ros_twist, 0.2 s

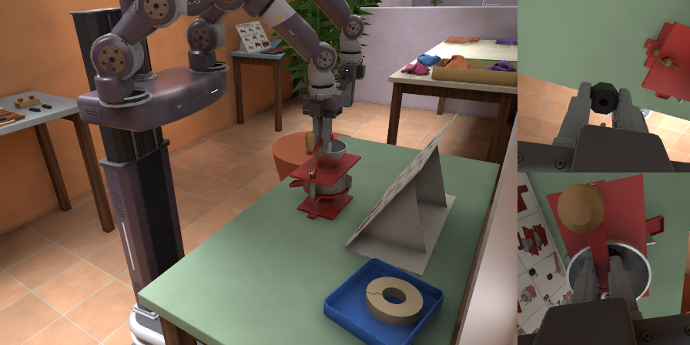R 496 77 229, 3 4 -100, -99 14 -2, 15. L 498 314 272, -1 -1 -100, 1 -100 1, 28. Base. Camera 803 -874 622, -43 79 -44, 89 46 -4

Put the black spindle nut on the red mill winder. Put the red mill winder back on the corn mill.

right_twist: {linear: {x: 0.000, y: -0.003, z: -0.005}, angular: {x: 0.19, y: -0.02, z: 0.00}}
right_gripper: {position: 0.032}
left_twist: {linear: {x: 0.000, y: 0.000, z: 0.000}, angular: {x: 0.00, y: 0.00, z: 0.00}}
left_gripper: {position: 0.000}
cmd_vel: {linear: {x: 0.000, y: 0.000}, angular: {z: 0.00}}
